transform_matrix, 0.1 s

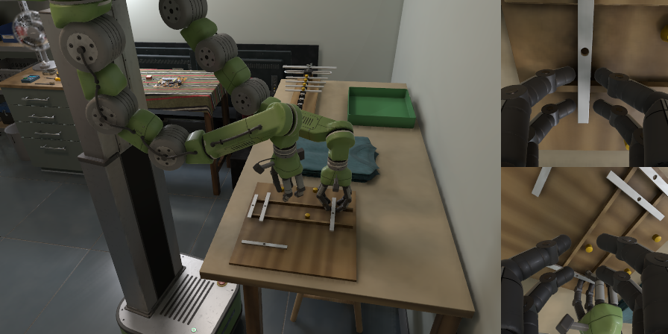R 500 -33 164, 0 19 -98, -71 69 14, 23, tips 18 -20 147, 18 20 147, -18 19 147, -18 -19 146. L 607 118 29, 0 0 -100, -99 -17 0, 18, tips 18 17 147, 18 -17 147, -18 -17 146, -18 17 147. Base. Camera 776 -887 827, -35 76 -54, 92 39 -4
right matrix: -0.708 -0.706 -0.003 0.500 -0.694 0.695 0.191 -0.033 -0.133 0.137 -0.982 0.164; gripper: 0.023; thumb: 0.018 -0.020 0.147; index: 0.018 0.020 0.147; middle: -0.018 0.019 0.147; ring: -0.018 -0.019 0.146
left matrix: 0.171 -0.985 0.000 0.607 -0.985 -0.171 0.001 0.118 -0.001 -0.001 -1.000 0.029; gripper: 0.018; thumb: 0.018 0.017 0.147; index: 0.018 -0.017 0.147; middle: -0.018 -0.017 0.146; ring: -0.018 0.017 0.147
base: 0.000 0.000 0.000

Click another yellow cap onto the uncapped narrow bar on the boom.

right gripper: 0.024; thumb: 0.018 -0.020 0.146; index: 0.018 0.020 0.146; middle: -0.018 0.020 0.147
left matrix: 0.171 -0.985 0.001 0.607 -0.985 -0.171 0.001 0.118 -0.001 -0.002 -1.000 0.029; gripper: 0.012; thumb: 0.018 0.013 0.147; index: 0.018 -0.012 0.147; middle: -0.018 -0.013 0.146; ring: -0.018 0.013 0.147
